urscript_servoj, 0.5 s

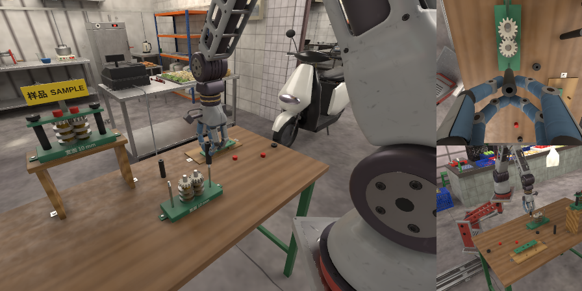R joints 52 26 117 -1 37 -3, 552 -377 172, -1 -1 -100, 67 -74 0, 13, tips 19 -14 146, 18 15 146, -18 7 143, -18 -5 143. Torso joints 460. Base. Camera 501 223 516, 5 -87 -49, -100 -5 -2
servoj([0.9011, 0.4582, 2.0470, -0.0201, 0.6387, -0.0508])
rq_move(228)
set_thumb([0.019, -0.014, 0.146])
set_index([0.018, 0.015, 0.146])
set_middle([-0.018, 0.007, 0.143])
set_ring([-0.018, -0.005, 0.143])
set_torso([0.460])
set_base([0.000, 0.000, 0.0000])

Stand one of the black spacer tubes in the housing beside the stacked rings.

servoj([0.9009, 0.4718, 2.0514, -0.0200, 0.6205, -0.0506])
rq_move(255)
set_thumb([0.019, -0.005, 0.142])
set_index([0.018, 0.001, 0.140])
set_middle([-0.018, 0.002, 0.140])
set_ring([-0.018, 0.000, 0.141])
set_base([0.000, 0.000, 0.0001])
